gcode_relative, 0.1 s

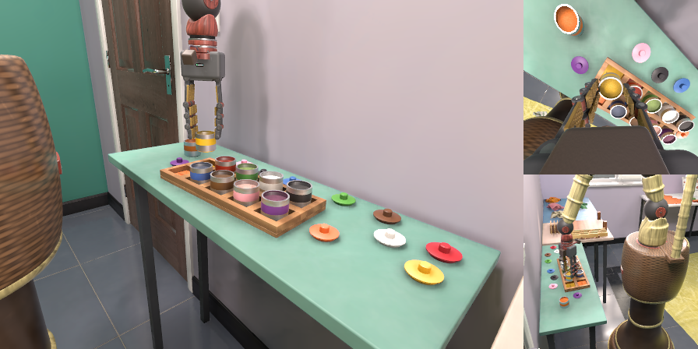R 513 27 111, 0 0 -100, 72 -69 0, 49. Camera 184 -646 275, 56 75 -35, 81 -59 4

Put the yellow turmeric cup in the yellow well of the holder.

G91 G1 X0.4 Y-0.8 Z-9.6 A0.0 B0.0 C0.0 S45.2
